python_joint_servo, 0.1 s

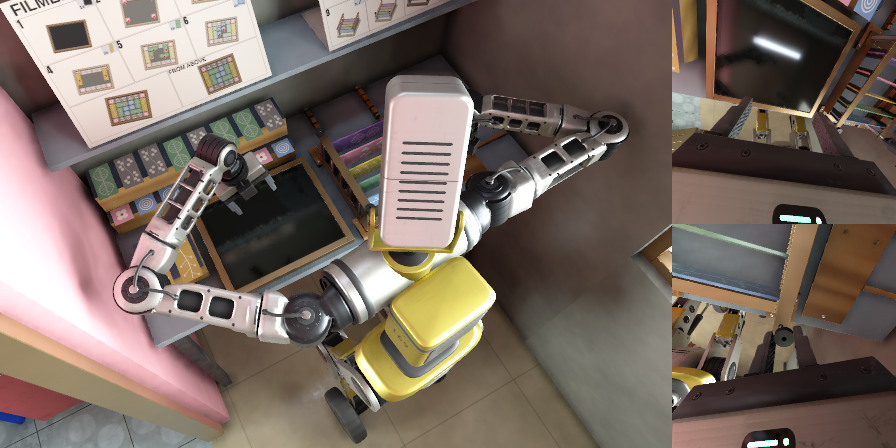R joints 75 99 -73 141 -84 92 -158, 236 -339 950, -6 0 -100, 35 -94 -2, 26. L joints 99 50 -80 112 108 -93 65, 388 150 1048, -2 -21 -98, 0 -98 21, 85. Torso joints 393. Base. Camera -210 321 2049, 38 -25 -89, -57 -82 -1
right.servo_j([1.301, 1.735, -1.266, 2.468, -1.468, 1.606, -2.755])
right.gripper.move(0.026)
left.servo_j([1.722, 0.868, -1.390, 1.961, 1.888, -1.623, 1.135])
left.gripper.move(0.085)
torso.move(0.393)
base.move(0.000, 0.000, 0.000)

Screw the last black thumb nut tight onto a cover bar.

right.servo_j([1.297, 1.724, -1.264, 2.471, -1.460, 1.606, -2.812])
right.gripper.move(0.000)
